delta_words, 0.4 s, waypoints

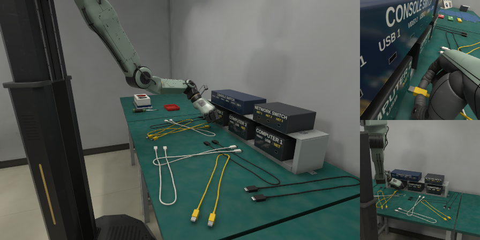R 197 370 1112, 43 89 12, 31 -2 -95, 1, tips 21 41 129, 24 69 131, 8 55 75, -14 52 67. Base. Camera 1211, -1 30 95, 100 2 0

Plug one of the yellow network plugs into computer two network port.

R right 9 up 1 away 3 close 1t502509496i502490495m500499501r500500500 B500500500
